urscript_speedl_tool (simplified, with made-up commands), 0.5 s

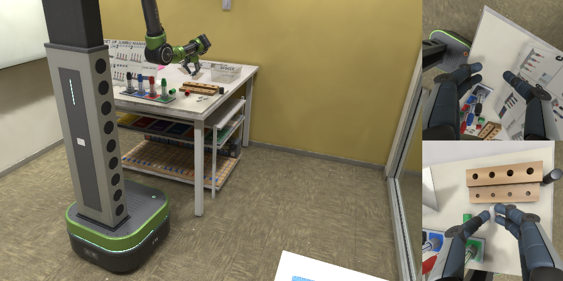R -104 530 1951, 1 90 43, 94 14 -31, 7, tips 0 -13 146, 12 11 147, -12 11 147. L -708 475 2018, 0 100 0, 3 0 100, 36, tips 0 27 145, 12 -26 147, -12 -26 147. Base. Camera 1437, 1 45 89, 100 -2 0

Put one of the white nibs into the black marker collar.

right: speedl(in_tool([-0.041, -0.181, -0.018, 0.06, 0.71, -0.01]), a=5)
right: rq_move(255)
right: set_thumb([0.000, 0.000, 0.000])
right: set_index([0.000, 0.000, 0.000])
right: set_middle([0.000, 0.000, 0.000])
left: speedl(in_tool([0.001, 0.000, 0.000, 0.00, 0.00, 0.00]), a=5)
left: rq_move(183)
left: set_thumb([0.000, 0.000, 0.000])
left: set_index([0.000, 0.000, 0.000])
left: set_middle([0.000, 0.000, 0.000])
set_base([0.000, 0.000, 0.000])
